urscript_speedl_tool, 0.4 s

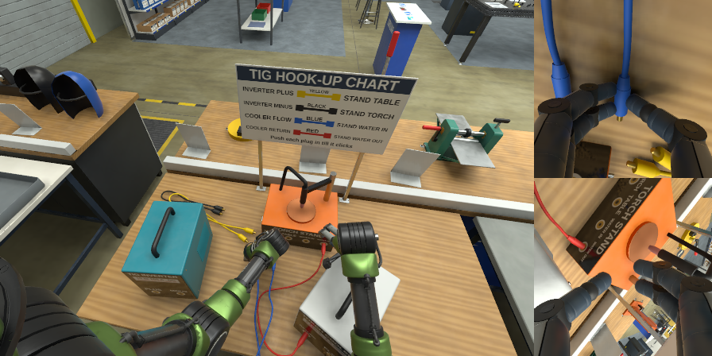R 200 710 386, -19 72 66, -59 -62 51, 23, tips 0 -21 145, 12 19 147, -12 20 146. L -36 960 417, 4 99 14, -100 4 4, 8, tips 0 12 144, 12 -14 146, -12 -13 146. Base. Camera 978, 0 74 67, 100 0 0

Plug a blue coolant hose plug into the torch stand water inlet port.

speedl(in_tool([0.001, 0.001, 0.001, 0.00, 0.01, -0.01]), a=5) # right
rq_move(208) # right
set_thumb([0.000, 0.000, 0.000]) # right
set_index([0.000, 0.000, 0.000]) # right
set_middle([0.000, 0.000, 0.000]) # right
speedl(in_tool([-0.003, 0.001, -0.016, 0.00, 0.00, 0.00]), a=5) # left
rq_move(255) # left
set_thumb([0.000, -0.007, -0.006]) # left
set_index([0.000, 0.010, -0.007]) # left
set_middle([0.000, 0.009, -0.007]) # left
set_base([0.000, 0.000, 0.000])
